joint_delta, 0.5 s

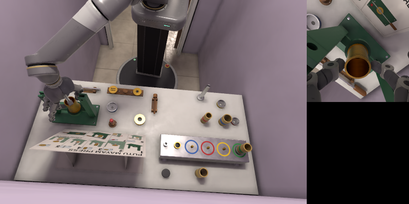R joints 1 55 -42 79 19 71 -27, 647 -287 966, 0 0 -100, 74 -67 0, 49, tips 0 -38 175, 30 104 172, 0 35 178, -30 104 173. Torso joints 828. Base. Camera 951 95 1771, -43 0 -90, -17 98 8

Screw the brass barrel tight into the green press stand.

R576458635502389450067507t500498500i500515490m500504500r500512492 T501 B500500500
